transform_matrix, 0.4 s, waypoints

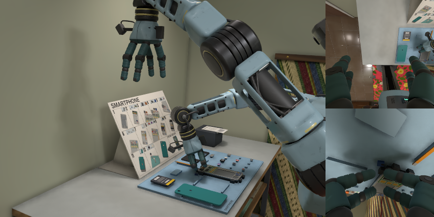R 477 -206 33, -37 -17 -91, 43 -90 0, 12, tips 19 -14 109, 19 14 109, -19 14 109, -19 -14 109. L 522 153 410, 0 0 -100, 0 -100 0, 112, tips 19 66 131, 19 -66 131, -19 -66 131, -19 66 131. Base. Camera 80 869 497, 46 -86 -21, -88 -48 5
right matrix: 0.823 0.433 -0.369 0.477 0.396 -0.902 -0.173 -0.206 -0.407 -0.004 -0.913 0.033; gripper: 0.012; thumb: 0.019 -0.014 0.109; index: 0.019 0.014 0.109; middle: -0.019 0.014 0.109; ring: -0.019 -0.014 0.109
left matrix: 1.000 0.000 -0.003 0.522 0.000 -1.000 0.000 0.153 -0.003 0.000 -1.000 0.410; gripper: 0.112; thumb: 0.019 0.066 0.131; index: 0.019 -0.066 0.131; middle: -0.019 -0.066 0.131; ring: -0.019 0.066 0.131
base: 0.000 0.000 0.000

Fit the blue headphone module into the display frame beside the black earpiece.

right matrix: 0.823 0.433 -0.368 0.477 0.397 -0.901 -0.173 -0.208 -0.407 -0.004 -0.914 0.014; thumb: 0.019 -0.014 0.108; index: 0.019 0.014 0.108
left matrix: 1.000 0.000 -0.003 0.522 0.000 -1.000 0.001 0.152 -0.003 -0.001 -1.000 0.410
